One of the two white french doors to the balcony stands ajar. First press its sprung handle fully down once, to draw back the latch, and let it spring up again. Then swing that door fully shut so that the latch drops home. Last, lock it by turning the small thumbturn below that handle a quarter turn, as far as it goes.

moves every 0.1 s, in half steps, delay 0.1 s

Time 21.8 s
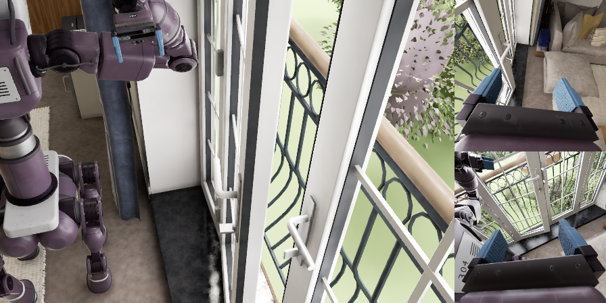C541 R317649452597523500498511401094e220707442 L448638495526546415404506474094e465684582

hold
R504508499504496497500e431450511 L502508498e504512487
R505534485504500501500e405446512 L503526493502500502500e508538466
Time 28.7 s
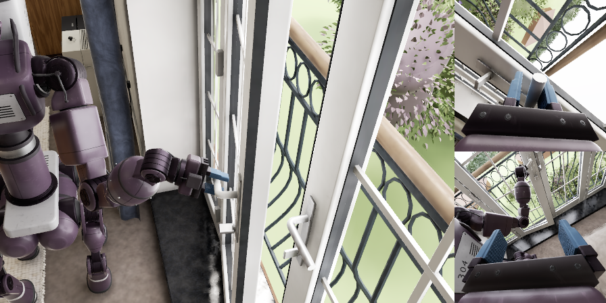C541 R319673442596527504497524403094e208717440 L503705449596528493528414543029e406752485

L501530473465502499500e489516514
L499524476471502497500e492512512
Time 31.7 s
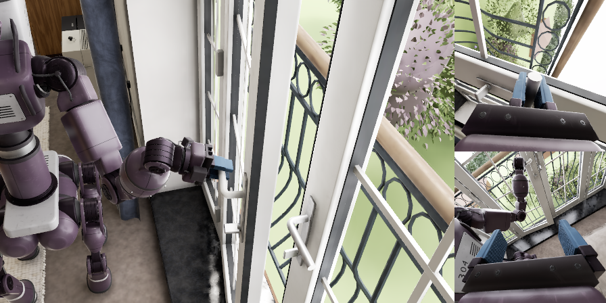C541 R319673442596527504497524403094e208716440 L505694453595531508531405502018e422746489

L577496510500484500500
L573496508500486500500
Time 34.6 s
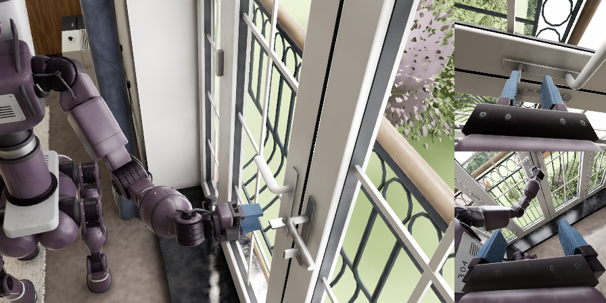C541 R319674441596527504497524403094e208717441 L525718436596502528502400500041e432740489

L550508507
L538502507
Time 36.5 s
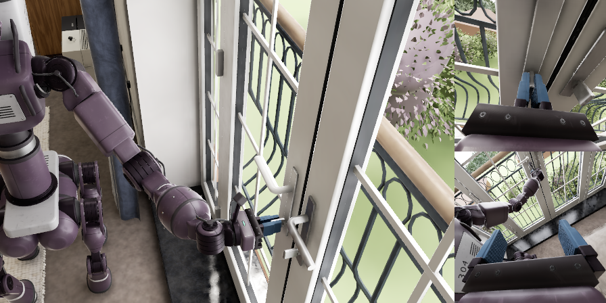C541 R320674441596527504497524403094e208717440 L538724436596500528528503404009e440732491

hold
hold
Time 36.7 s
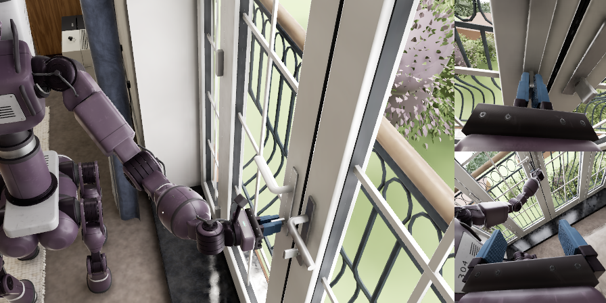C541 R320674441596527504497524403094e208717440 L538724436596500528528505404009e441732491

L502496502510502500513
hold
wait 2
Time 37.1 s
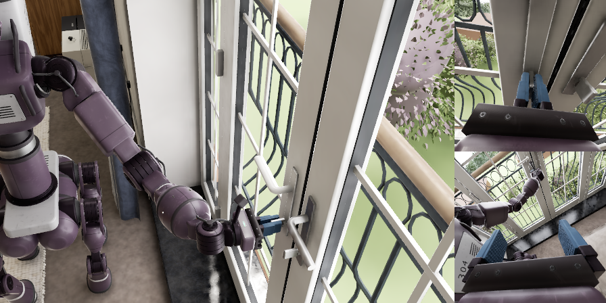C541 R320674441596527504497524403094e208717440 L538724436596500528528505404009e441732491

hold
hold
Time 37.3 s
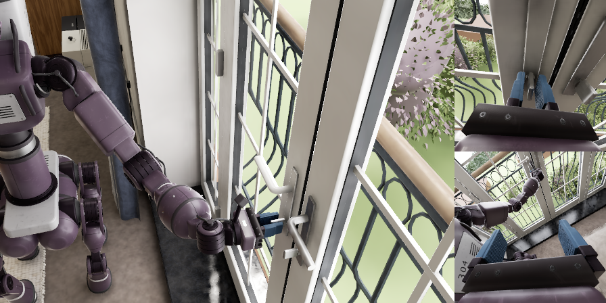C541 R319673442596527504497524403094e208717440 L539723436596499527527507404022e441732491

L489500496502500502540
L470500492500500502540
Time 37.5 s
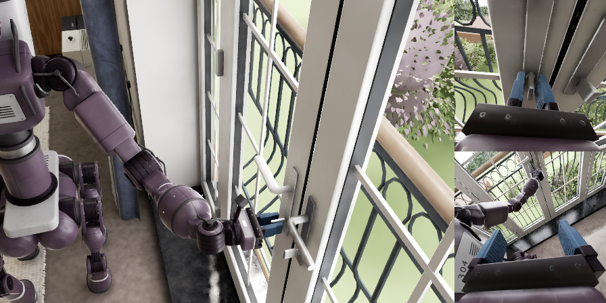C541 R320674441596527504497524403094e208717440 L539723436596499527527508404022e441732491

L446500484500500500534
L426500478
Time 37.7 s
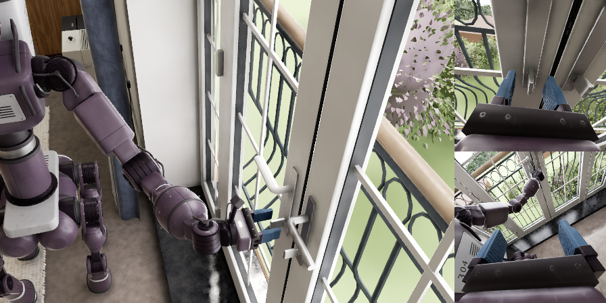C541 R320674441596527504497524403094e208717440 L536723435596500527527509404051e440734491

R500500500 L415500474e454538495
L412500474
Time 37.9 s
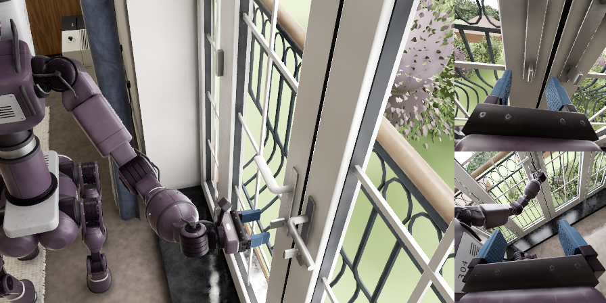C541 R320674441596527504497524403094e208717440 L526723432596499527527509404065e436737492

L420500477
L439500481
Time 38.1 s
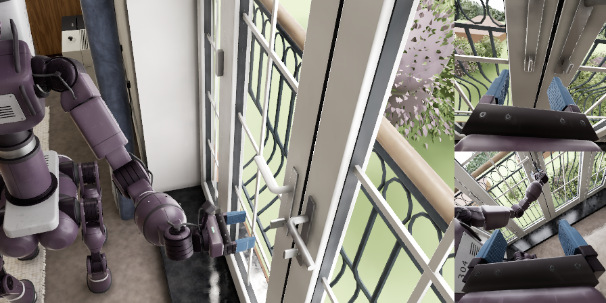C541 R320674441596527504497524403094e208717440 L519723430596499527527509404070e431741491

L463500489
L485500495
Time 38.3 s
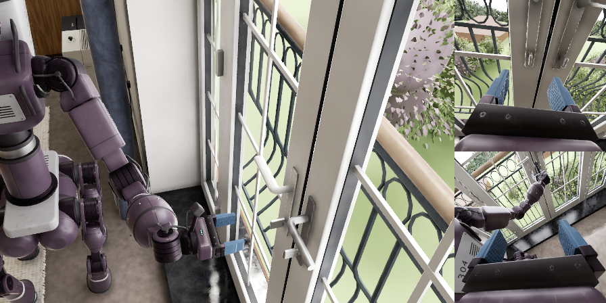C541 R320674441596527504497524403094e208717440 L511723428596499527527509404070e428744490

hold
hold
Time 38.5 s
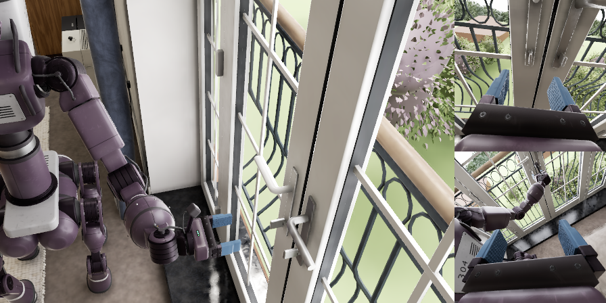C541 R319674442596527504497524403094e208717440 L510723428596499527527509404070e427744490

hold
hold
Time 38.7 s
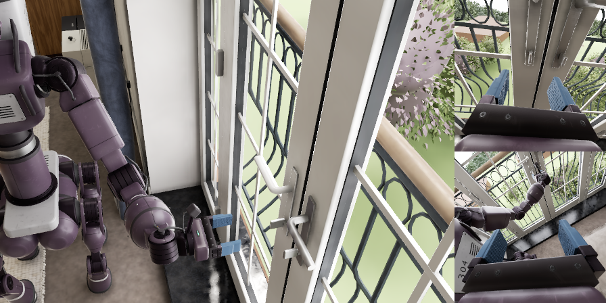C541 R319674441596527504497524403094e208717441 L510723428596499527527509404070e427744490

hold
hold
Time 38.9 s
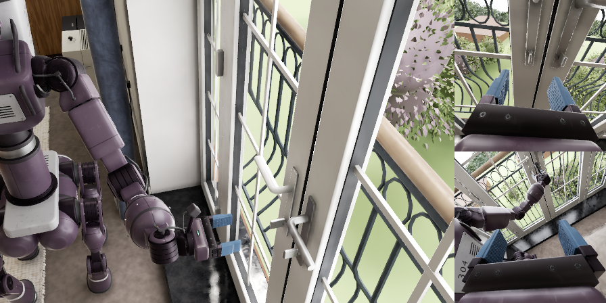C541 R319674442596527504497524403094e208717441 L510723428596499527527509404070e427744490

hold
hold
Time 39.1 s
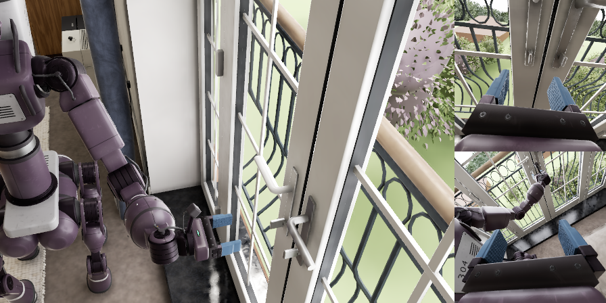C541 R319674441596527504497524403094e208717441 L510723428596499527527509404070e427744490

hold
hold
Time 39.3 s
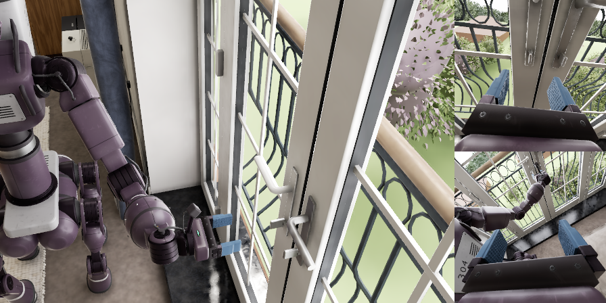C541 R319674441596527504497524403094e208717440 L510723428596499527527509404070e427744490

done
